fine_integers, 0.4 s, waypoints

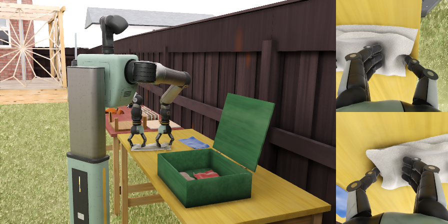R 538 -51 18, -1 2 -100, -60 80 3, 50, tips 0 -37 145, 23 32 146, 0 30 146, -23 30 146. L 426 93 18, 2 -3 -100, -61 79 -4, 51, tips 0 39 145, 23 -31 147, 0 -30 146, -23 -30 146. Base. Camera -1222 -1206 634, 83 53 -18, 54 -84 1
53839,-5146,1812,9986,-29764,-414,5003,0,-3738,14481,2303,3213,14637,0,3035,14622,-2303,3039,14643,42619,9280,1819,-10058,29599,-499,5098,0,3864,14451,2303,-3110,14664,0,-3004,14645,-2303,-3010,14649,0,0,0

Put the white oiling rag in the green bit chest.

53388,-4661,1544,9960,-29694,-596,2854,0,-3173,14485,2303,2582,14637,0,2427,14621,-2303,2255,14641,42987,8830,1560,-10061,29605,-534,2927,0,3282,14456,2303,-2402,14670,0,-2222,14643,-2303,-2221,14646,-12,-25,0
